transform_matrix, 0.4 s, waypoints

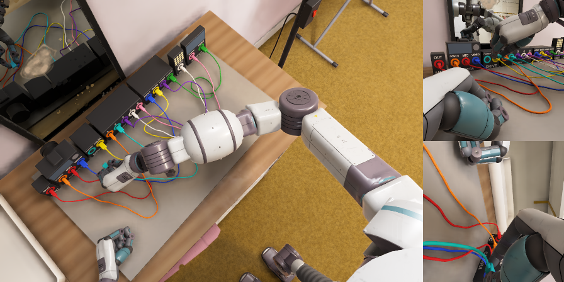R 784 170 94, 75 11 -65, -11 99 3, 3, tips 20 40 153, 24 71 155, 9 55 79. L 586 273 7, 14 -60 -79, -96 11 -26, 0, tips 47 -78 126, 30 -53 81, 8 -50 80. Base. Camera 374 84 1095, 22 -22 -95, -70 -71 0
right matrix: -0.646 -0.114 0.755 0.784 -0.050 0.993 0.107 0.170 -0.762 0.032 -0.647 0.094; gripper: 0.003; thumb: 0.020 0.040 0.153; index: 0.024 0.071 0.155; middle: 0.009 0.055 0.079
left matrix: -0.239 -0.960 0.144 0.586 -0.795 0.109 -0.597 0.273 0.557 -0.257 -0.790 0.007; gripper: 0.000; thumb: 0.047 -0.078 0.126; index: 0.030 -0.053 0.081; middle: 0.008 -0.050 0.080
base: 0.000 0.000 0.000

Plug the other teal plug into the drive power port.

right matrix: -0.639 -0.069 0.766 0.832 -0.021 0.997 0.072 0.170 -0.769 0.030 -0.638 0.068; gripper: 0.000; thumb: 0.024 0.064 0.145; index: 0.028 0.048 0.146; middle: 0.009 0.055 0.078
left matrix: -0.243 -0.959 0.145 0.587 -0.794 0.111 -0.598 0.272 0.557 -0.261 -0.788 0.008; thumb: 0.046 -0.080 0.126; middle: 0.008 -0.049 0.080
